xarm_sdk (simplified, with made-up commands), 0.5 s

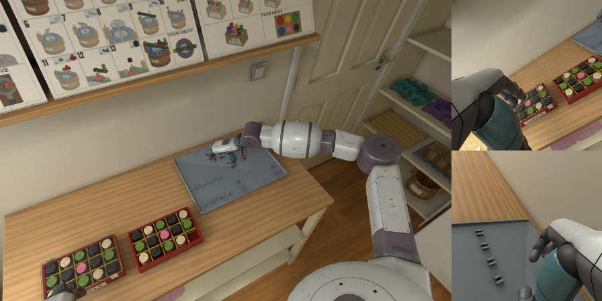R 870 -129 72, 3 3 -100, 78 63 4, 28, tips 24 24 133, 25 91 136, 9 54 93. L 425 450 331, 0 -1 -100, -100 -1 0, 119, tips 21 14 152, 30 -130 154, 6 -130 154. Base. Camera 199 222 1024, 58 -32 -75, -47 -88 1
right.set_servo_cartesian([870.4, -128.6, 72.5, 177.7, -0.1, 129.0])
right.set_gripper_position(201)
right.move_thumb(24.2, 24.3, 133.3)
right.move_index(24.7, 91.5, 135.6)
right.move_middle(8.8, 54.3, 92.5)
left.set_servo_cartesian([425.2, 450.1, 331.1, -179.8, -0.8, -89.6])
left.set_gripper_position(850)
left.move_thumb(21.5, 13.7, 151.9)
left.move_index(29.9, -129.6, 153.6)
left.move_middle(5.8, -130.1, 154.5)
base.move(0.0, 0.0, 0.0)

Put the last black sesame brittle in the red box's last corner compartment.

right.set_servo_cartesian([948.8, -231.7, 72.8, 177.5, -0.2, 126.4])
right.set_gripper_position(200)
right.move_thumb(24.3, 24.2, 133.5)
right.move_index(24.8, 92.1, 134.9)
right.move_middle(8.8, 54.4, 92.7)
left.set_servo_cartesian([425.0, 450.4, 331.1, -179.9, -0.8, -89.6])
base.move(0.1, 0.1, 0.0)
